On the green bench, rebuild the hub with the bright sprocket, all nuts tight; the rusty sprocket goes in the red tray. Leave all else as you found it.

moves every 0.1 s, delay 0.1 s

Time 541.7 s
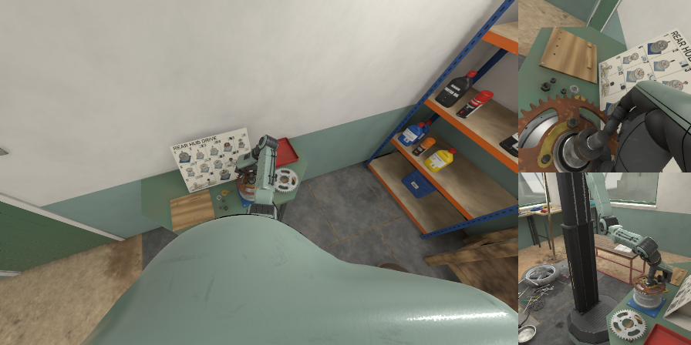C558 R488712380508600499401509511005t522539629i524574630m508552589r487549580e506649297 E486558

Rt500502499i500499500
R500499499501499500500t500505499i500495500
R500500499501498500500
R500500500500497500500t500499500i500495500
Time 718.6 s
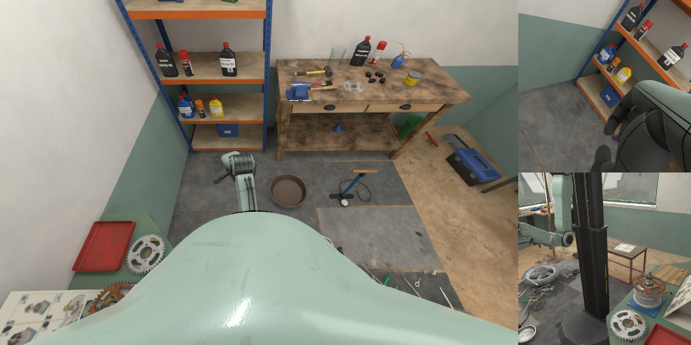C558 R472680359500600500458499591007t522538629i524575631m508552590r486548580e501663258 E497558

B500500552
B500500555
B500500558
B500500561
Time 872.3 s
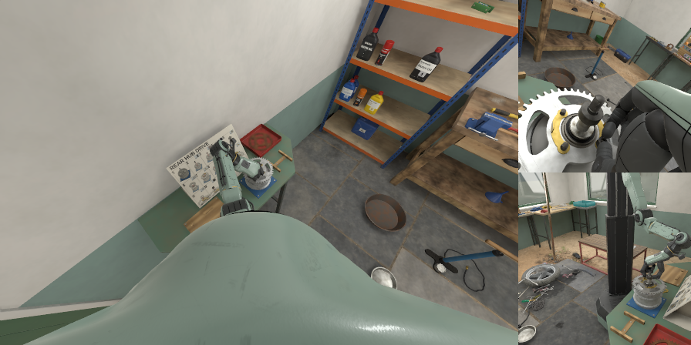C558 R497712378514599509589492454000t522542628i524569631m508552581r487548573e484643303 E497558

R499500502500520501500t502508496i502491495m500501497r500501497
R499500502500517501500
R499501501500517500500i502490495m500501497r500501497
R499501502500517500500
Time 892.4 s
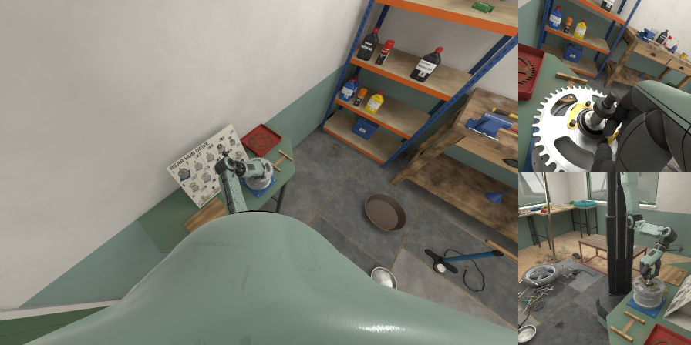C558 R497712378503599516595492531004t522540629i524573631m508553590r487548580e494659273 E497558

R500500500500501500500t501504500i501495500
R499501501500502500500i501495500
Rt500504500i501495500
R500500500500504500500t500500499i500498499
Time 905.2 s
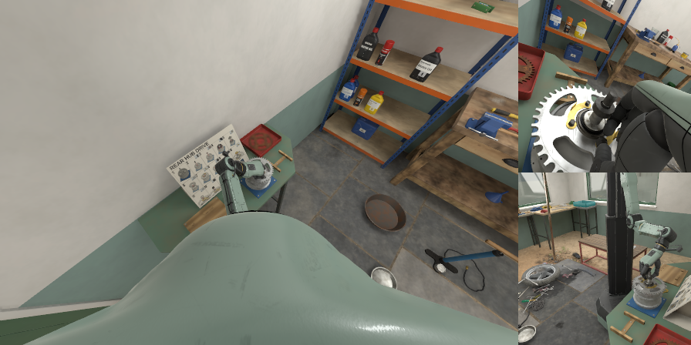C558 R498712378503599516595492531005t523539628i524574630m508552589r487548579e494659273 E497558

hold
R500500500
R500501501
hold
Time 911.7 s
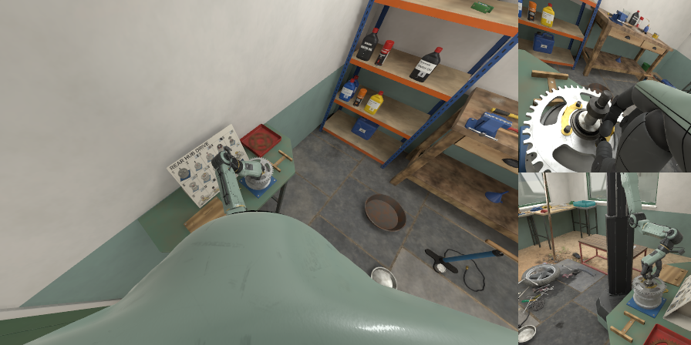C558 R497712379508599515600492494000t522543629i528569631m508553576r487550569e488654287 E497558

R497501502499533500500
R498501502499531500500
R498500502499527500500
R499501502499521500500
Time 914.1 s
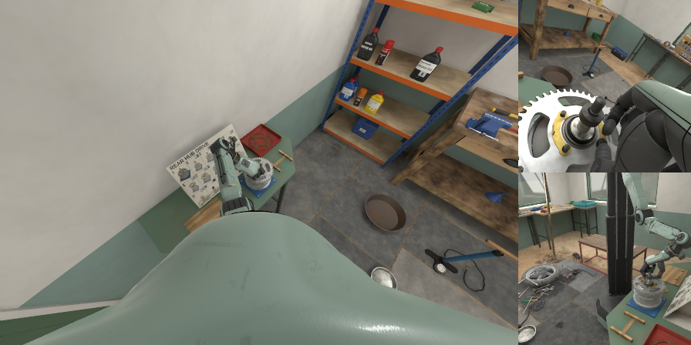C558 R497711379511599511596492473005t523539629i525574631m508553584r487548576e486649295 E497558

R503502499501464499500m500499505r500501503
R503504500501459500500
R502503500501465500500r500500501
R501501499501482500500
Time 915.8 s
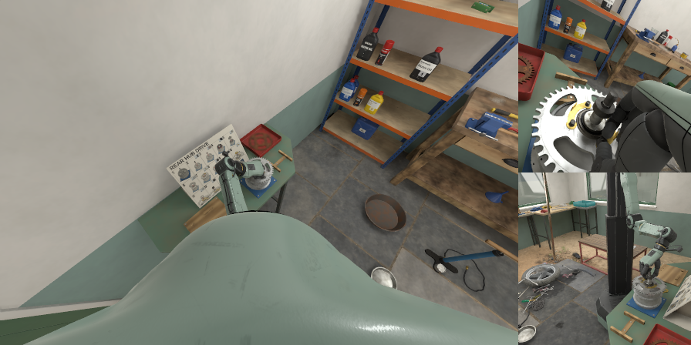C558 R497712379503599516595492531000t522542629i524569631m508552586r487548577e494659273 E497558

R499501500500501500500m500500496r500500497
R499501502500502500500m500500496r500500497
R498500503500501500500m500500496r500501497
R497500504500503500500
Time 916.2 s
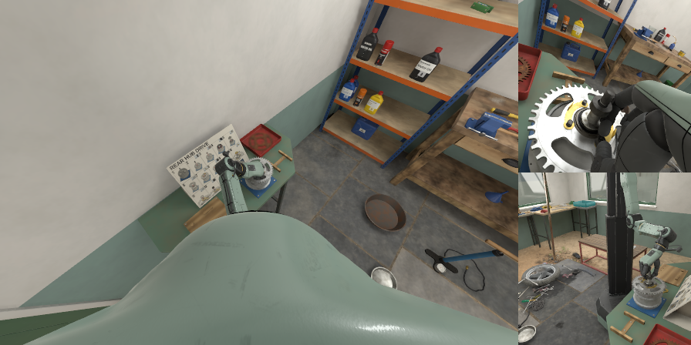C558 R498713378503599516596492529000t523543629i531569631m508552581r487548573e493659275 E497558

R496500504500508499500t502516491m500500496r500501497
R496500504500517499500
R496500504499529499500m500501497r500501497
R497500503499536499500
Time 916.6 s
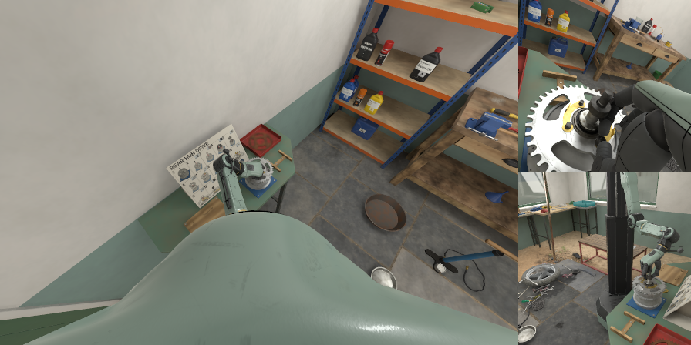C558 R497713379506599516599492508000t522543629i531568631m508552577r487550569e489655284 E497558

R497500503499535500500
R499501503499533500500t505516492i496484490m500501500r500502499
R499501503500530500500
R499501502500525500500
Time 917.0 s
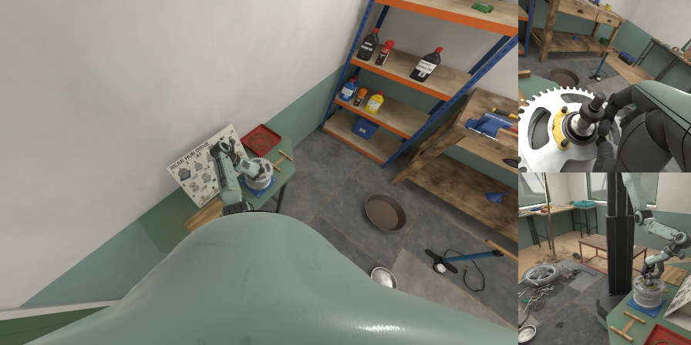C558 R497713379514599510590492458000t521543629i528569632m508554576r487551567e484643304 E497558

R499501501499522501500
R498501500499521501500
R498501499499515501500
R498501499499507501500
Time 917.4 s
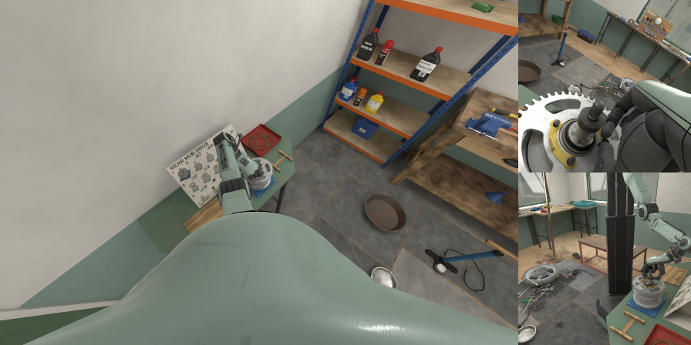C558 R497712379516599505573492432000t519543629i526570633m508554576r487552567e483631316 E497558

Rt509516491i502483488
R497501498500501500500
hold
Rt507515492i503484490
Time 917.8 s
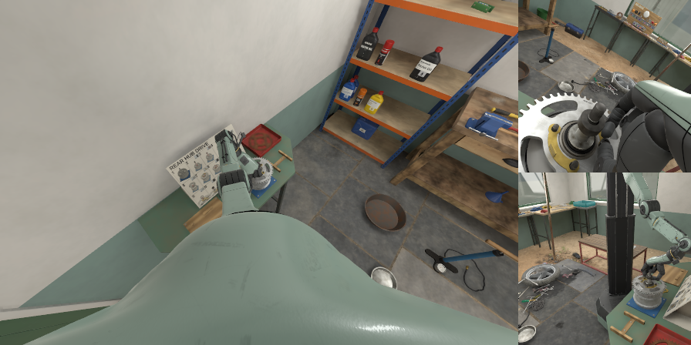C558 R497712379516599504570492430001t521542629i525570632m508554576r487552567e483630317 E497558

R497500497t503507497i501492496
R498499498t497500500i498500500
R500497499500498500500t496499500i495502501
R500497499500494500500t497498500i499501500
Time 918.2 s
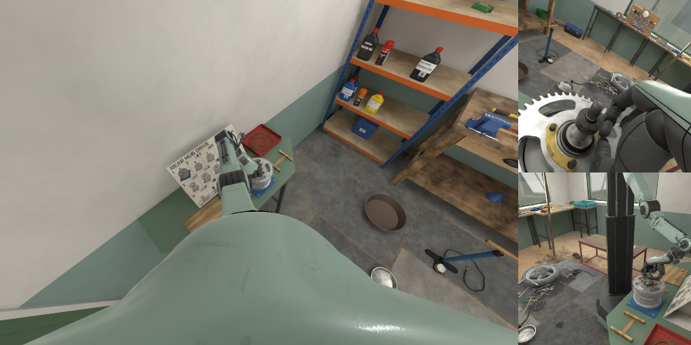C558 R496712378516599504571491430001t522542629i526571633m508554576r487552567e483632316 E497558

R500498499501491500500i499502500
R500499499500489500500t500497500i498504499m500499503r500499503
R501502499500488500500i498503498m500499508r500498506
R501504500500489500500t501499499m500498509r500499506
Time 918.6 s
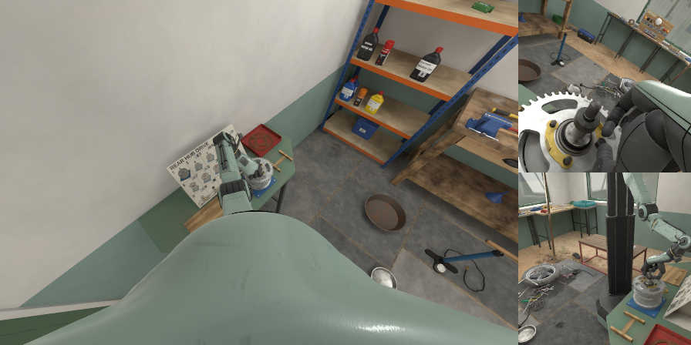C558 R497711378515599506580492441005t521540629i524574632m508553578r487551569e484639309 E497558

R501503500500492500500i500500499m500500508r500499507
Rt501500500m500500505r500499506
Rr500498505
hold
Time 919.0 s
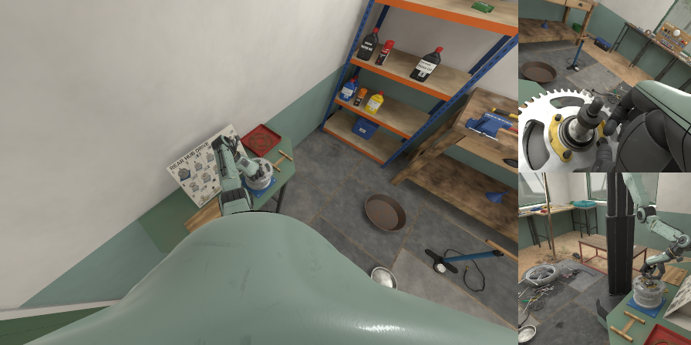C558 R497712378514599508585492449005t522539629i524574631m508552588r487549577e484641306 E497558

hold
hold
R500498500i500499500
R500497500
R500497500500499500500m500500501
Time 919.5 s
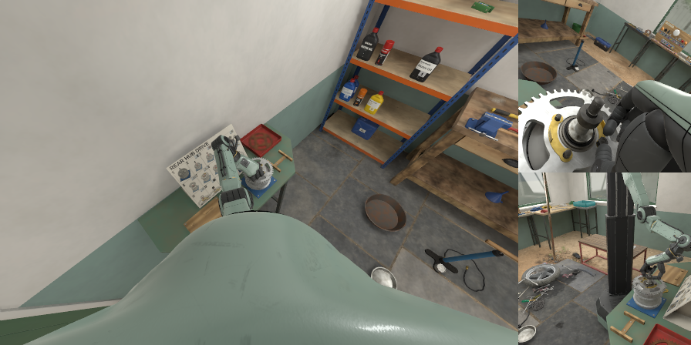C558 R497712378514599508585492448005t522539629i524574631m508552588r487548579e484641305 E497558

R500499499500498500500
R499500499500498500500r500500501
R500502500500498500500
R500504500500498500500
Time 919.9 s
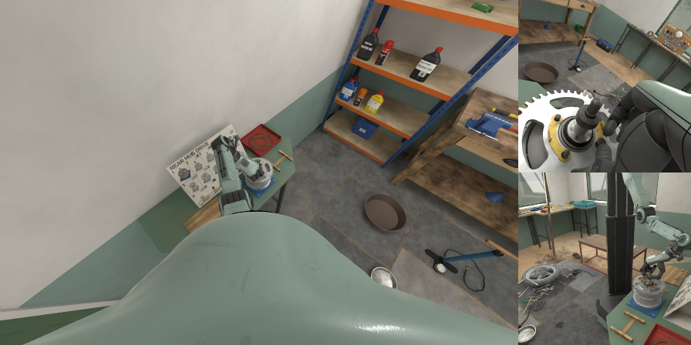C558 R496711378514599508587492451005t522539629i524573631m508552589r487548580e484642304 E497558

R500504500
hold
hold
hold
R501500500t500504500i500496500
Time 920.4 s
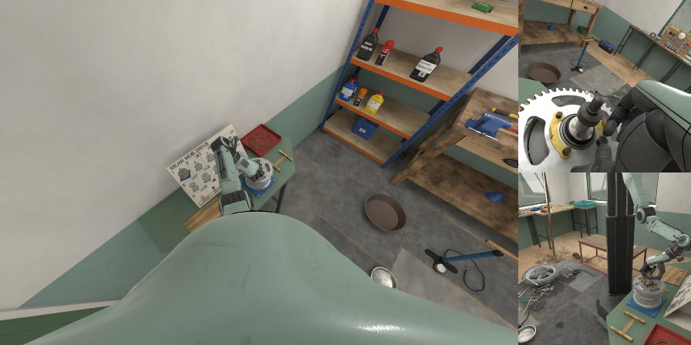C558 R496713378514599508587492452005t522539629i524573631m508552589r487548580e484642304 E497558

Rt500505500i500495500
Ri500495500
Rt500504500i500500499
Rt501504497i501495497r500500499
Rt502512493i503488493m500500497r500500497
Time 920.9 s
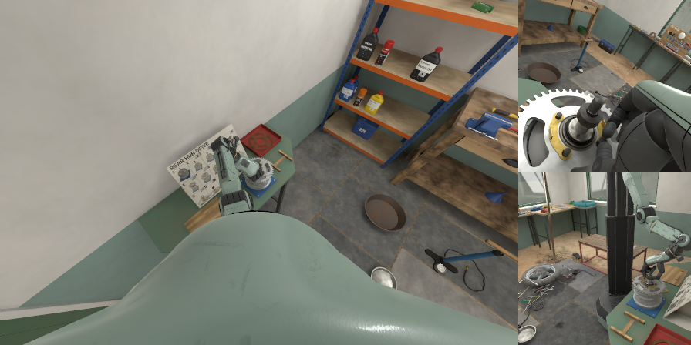C558 R497712378514599508587492452000t522543629i524571631m508552589r487548580e484642304 E497558

Rt503518489i504481489m500500496r500500496
Ri504480488r500500496
Rt502520488m500500496r500500497
R500501501500501500500t503520488i504480488m500500496r500500497
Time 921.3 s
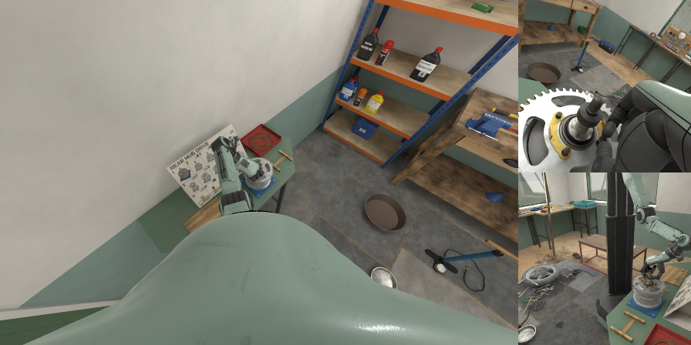C558 R497712378514599508587492452000t522543629i524570631m508552585r487548575e484642304 E497558

R500501500500502500500m500500496r500500497
R500501500500502500500m500500496r500501497
R500501501500506500500m500500496r500501497
R500500501500512500500
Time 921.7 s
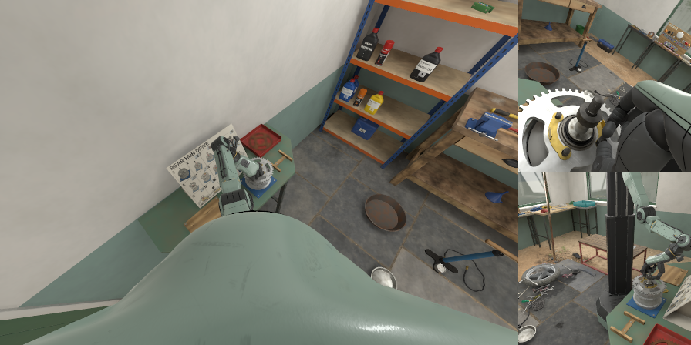C558 R497712378514599508586492450000t522543629i525570631m508552580r487549572e484641306 E497558

R500501501500514500500m500501497r500501497
R500501501500512500500
R500501501500511500500
R500501500500512500500m500501499r500502499
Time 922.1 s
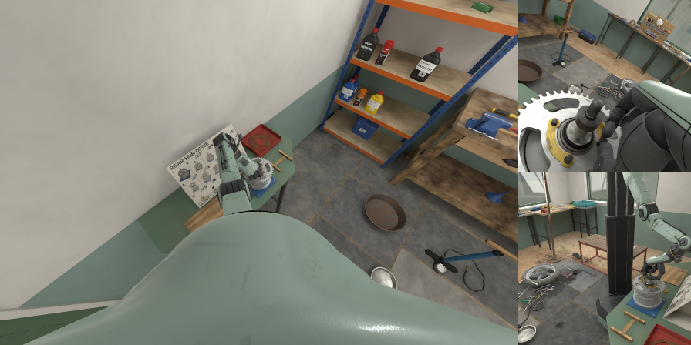C558 R497712379516599506575492435000t520543629i525571632m508553576r487550568e483633314 E497558

R499501500500512500500
R499501501500511501500
R499501500500511501500
hold
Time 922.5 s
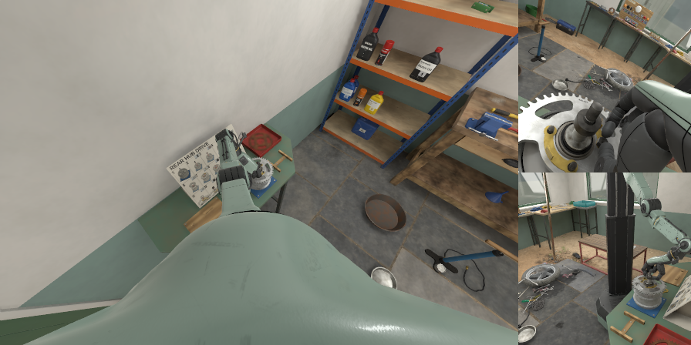C558 R496712379516599503563492423000t519543629i525571632m508554575r487552567e483624323 E497558

R499501500499502500500
hold
hold
R500500500t506516491i503483490
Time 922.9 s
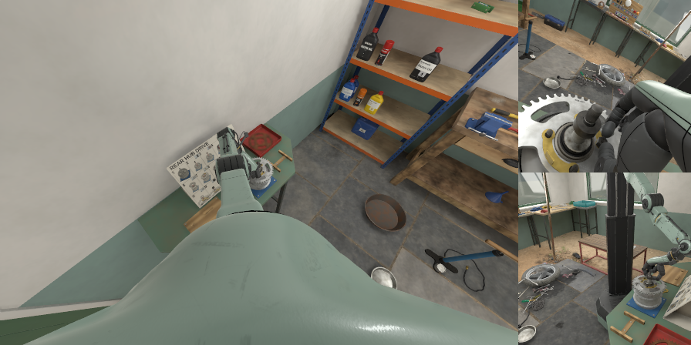C558 R496712379517599502560492420000t519543629i525571632m508554575r487552567e483621325 E497558

R500498500t502506497i501493497
R500498500500495500500t499500500i501500500
R501497500500490500500t499499500i501501500
R501498500501486500500i500502500
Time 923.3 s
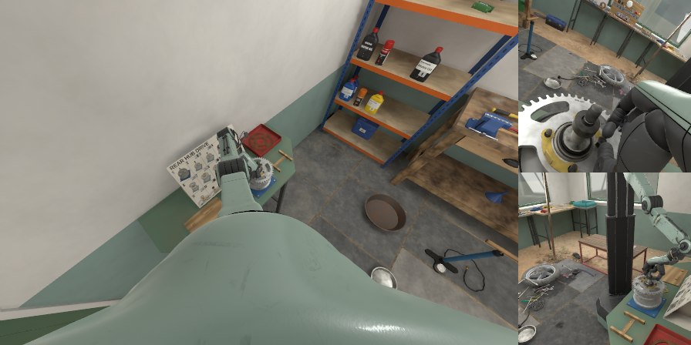C558 R496712378516599502564491424000t519543629i525571632m508554575r487552567e483628319 E497558

R501500499501484500500t500498500i500502500
R501502498500482500500t501497500i499503500m500499506r500498505
R501504499500482500500t502497500i499502499m500497509r500497508
R501504500500488499500t502498500m500498509r500497508
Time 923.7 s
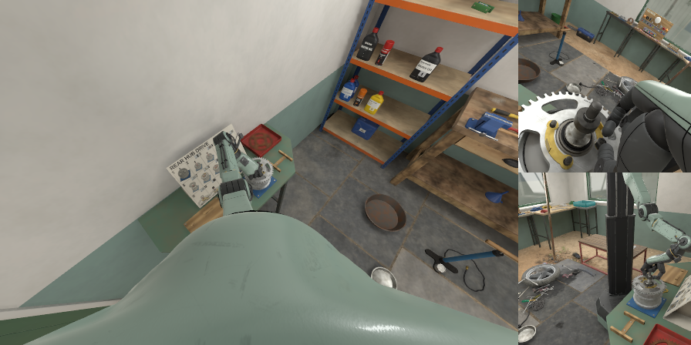C558 R496712378514599507581492442004t520540629i524573632m508553579r487551570e484640307 E497558

R500502500500495499500t502499499i500500499m499500507r500499506
Rt501500500
Rr500500502
Rm500500501
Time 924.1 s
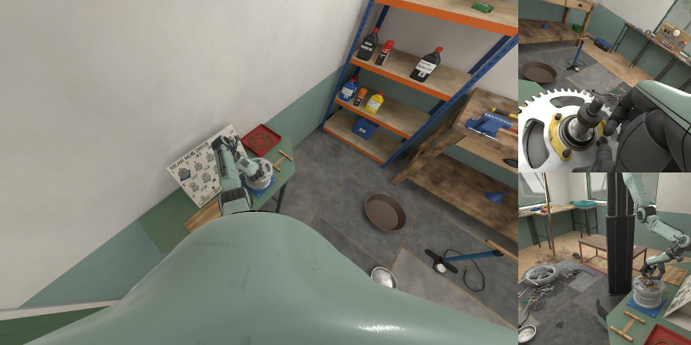C558 R497713378514599508585492448005t522539629i524574630m508552588r487549578e484641306 E497558

hold
R500500500
hold
R500499500
R500496500
R500493500
R500491499500499500500m500500501r500500501
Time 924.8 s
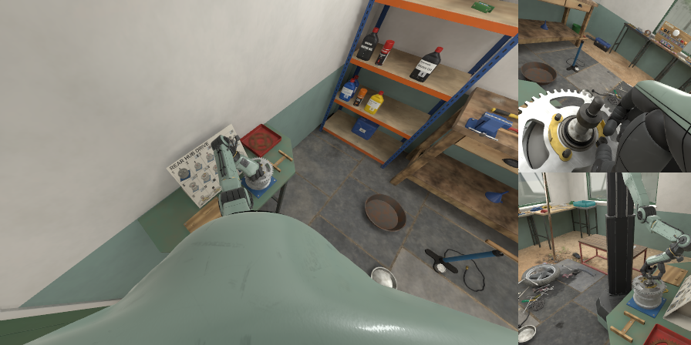C558 R497711378514599508585492448005t522539629i524574630m508552588r487549578e484641305 E497558

R500489499500498500500
R499490498501495500500
R498493495501492500500
R497495492500487500500
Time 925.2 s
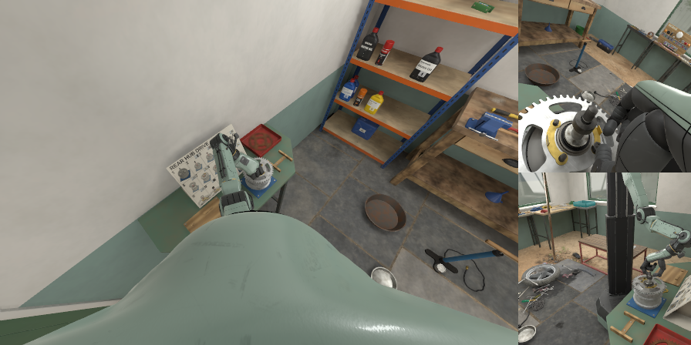C558 R496707378514599509588492453005t522539629i524574630m508552589r487549579e485645300 E497558

R496496491501482500500
R495498490501478500500
R495497490501476500500m500500501
R494496491500475500500
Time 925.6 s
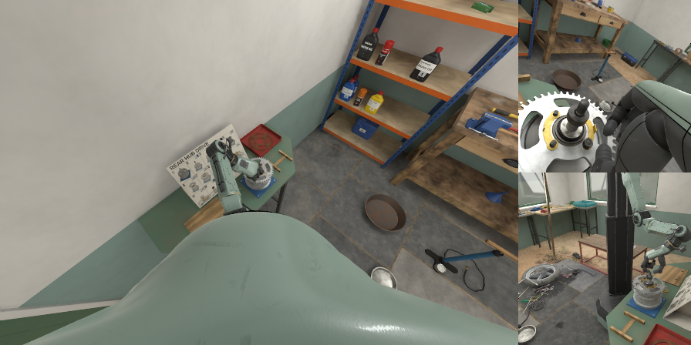C558 R494705374510599514598493481005t522539629i524574630m508552589r487549579e488654285 E497558

R493496492500475500500
R492494494500475500500
R492491495499475501500
R491489496498475501500
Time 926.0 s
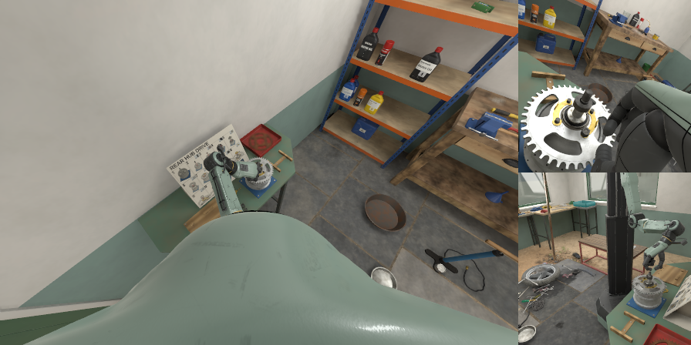C558 R490703371504599515598493519005t522539629i524574630m508552590r487549579e492660271 E497558

R491489498497475500500
R490488499497475499500
R490487500497475499500
R490488500498475500500
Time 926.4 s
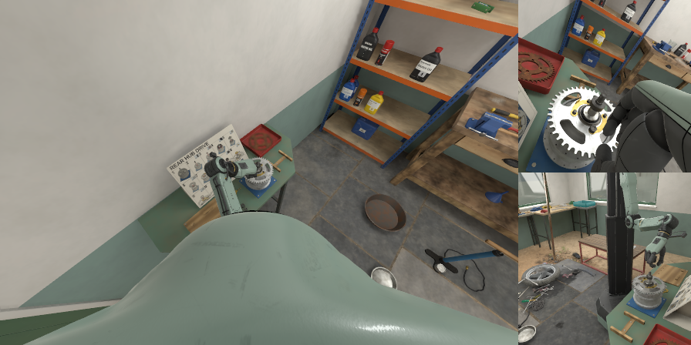C558 R486697370499599511583495555005t522539629i524574630m508552590r487549579e495662264 E497558

R490489500498475500500
R490490500498475499500
R490491500498474499500
R491492500498474500500
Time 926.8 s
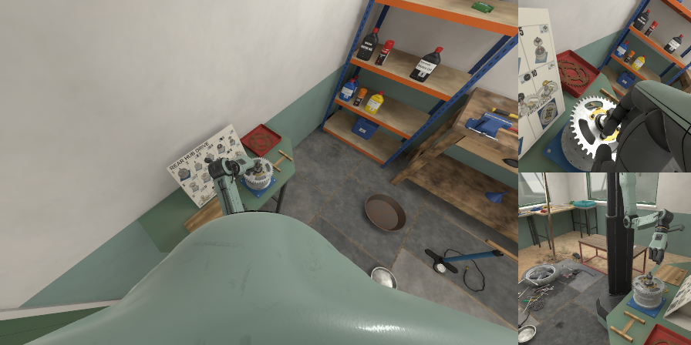C558 R481693370497600507556496583005t522539629i524574630m508552590r487549579e497662260 E497558

R491491500499475500500
R491491499499475499500
R490491499499475499500
R490492499499475499500
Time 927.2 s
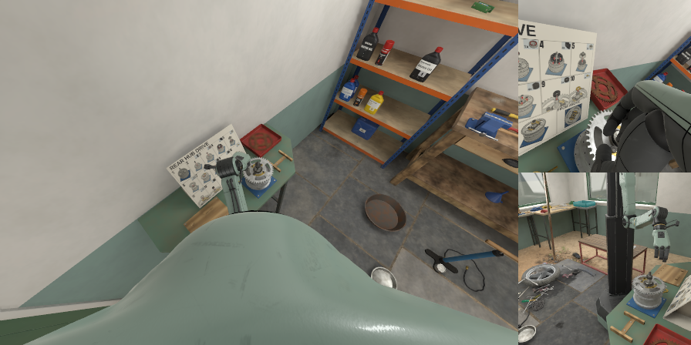C558 R477689369496600503520498598005t522539629i524574630m508552590r487549579e499663260 E497558

R491491500499475499500
R491491500499477499500
R492492500500479499500
R492494499500482499500
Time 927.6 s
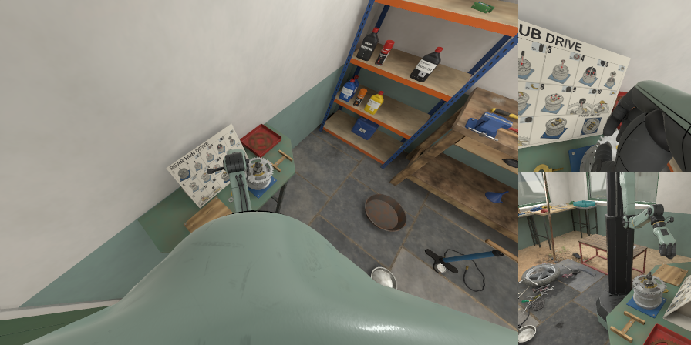C558 R473685369498600501483499599005t522539629i524574630m508552590r487549579e499662263 E497558

R494496499500485499500
R495499500500488499500
R496501500500490500500
R497503500499493500500
